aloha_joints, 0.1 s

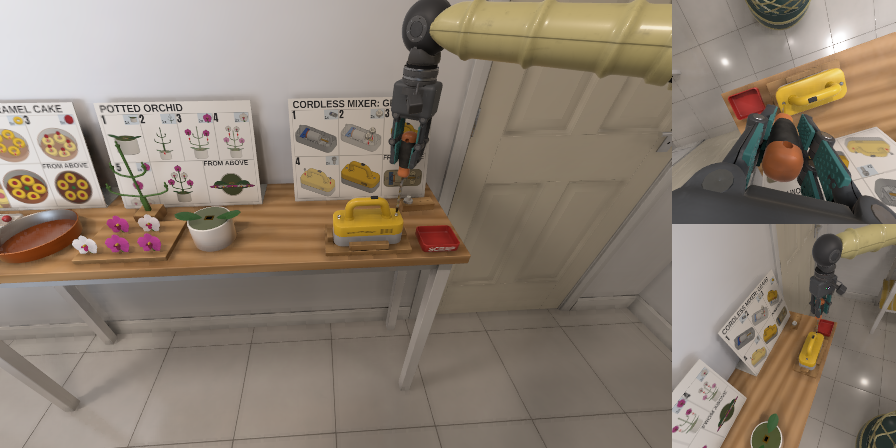R joints 124 29 73 91 -60 -90 -99, 749 -48 245, 0 1 -100, 39 92 1, 30. Torso joints 502. Camera 137 12 513, 78 12 -61, 15 -99 0
[2.163, 0.501, 1.280, 1.591, -1.053, -1.571, -1.722, 0.27, 0.502]

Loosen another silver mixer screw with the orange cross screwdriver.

[2.197, 0.491, 1.237, 1.588, -1.023, -1.547, -1.389, 0.19, 0.502]
